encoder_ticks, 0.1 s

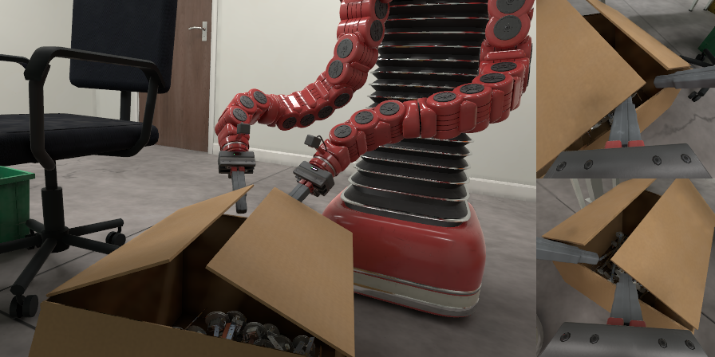R joints 26 3 19 22 81 -26 111, 529 -299 299, 56 46 -69, 63 -78 0, 0. L joints -97 -2 31 19 -165 18 89, 518 -216 292, 67 -38 -64, -35 -92 18, 0. Torso joints 242. Camera 1187 50 540, -89 -39 -23, -42 91 7
2345,2080,2264,2297,2966,1752,3311,0,941,2028,2405,2260,173,2255,3061,0,242

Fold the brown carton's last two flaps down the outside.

2300,2083,2250,2285,2933,1764,3304,0,889,2040,2399,2224,178,2228,3030,0,242
